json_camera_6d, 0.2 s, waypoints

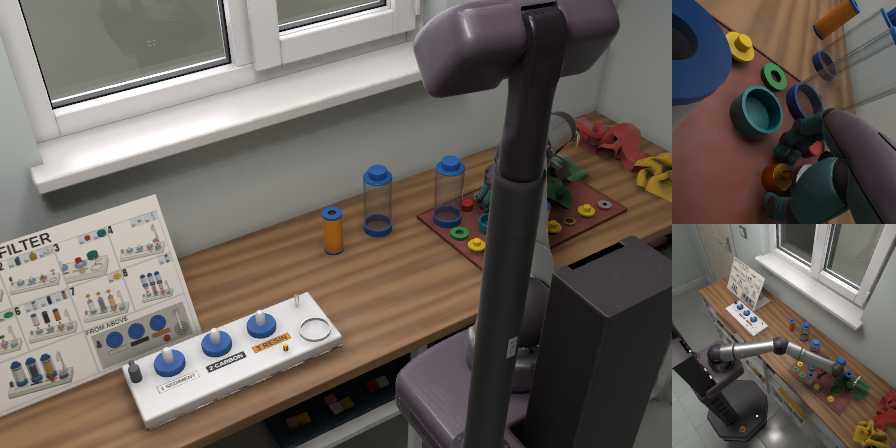R 390 -42 1743, 0 68 73, -97 17 -17, 38, tips 15 21 124, 24 74 125, 6 73 126, -10 40 66, -22 39 60. Base. Camera 1868, -4 -79 -61
{"arm": {"position": [0.390, -0.042, 1.743], "rotation": [0.241, 0.712, -0.660, -0.971, 0.174, -0.167], "gripper": 0.038, "thumb": [0.015, 0.021, 0.124], "index": [0.024, 0.074, 0.125], "middle": [0.006, 0.073, 0.126], "ring": [-0.010, 0.040, 0.066], "little": [-0.022, 0.039, 0.060]}, "base": [0.000, 0.000, 0.000]}

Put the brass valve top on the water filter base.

{"arm": {"position": [0.390, -0.042, 1.743], "rotation": [0.241, 0.712, -0.660, -0.971, 0.174, -0.167], "gripper": 0.029, "thumb": [0.015, 0.026, 0.124], "index": [0.024, 0.069, 0.125], "middle": [0.006, 0.068, 0.126], "ring": [-0.010, 0.040, 0.065], "little": [-0.021, 0.039, 0.060]}, "base": [0.000, 0.000, 0.000]}
